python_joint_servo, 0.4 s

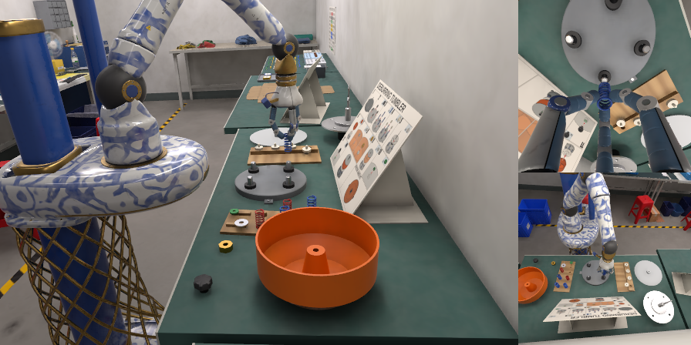R joints -48 33 -21 108 16 43 -93, 440 234 139, 0 -1 -100, -36 93 -1, 18, tips 0 -17 146, 15 8 146, -15 8 147. Torso joints 580. Base. Camera 454 -873 506, -9 91 -40, 100 7 -6
arm.servo_j([-0.846, 0.575, -0.369, 1.877, 0.285, 0.744, -1.623])
arm.gripper.move(0.018)
arm.move_thumb(0.000, -0.017, 0.146)
arm.move_index(0.015, 0.008, 0.146)
arm.move_middle(-0.015, 0.008, 0.147)
torso.move(0.580)
base.move(0.000, 0.000, 0.000)

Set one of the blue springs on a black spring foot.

arm.servo_j([-0.831, 0.601, -0.353, 1.885, 0.297, 0.709, -1.635])
arm.gripper.move(0.003)
arm.move_thumb(0.000, -0.009, 0.142)
arm.move_index(0.005, 0.002, 0.141)
arm.move_middle(-0.003, 0.002, 0.141)
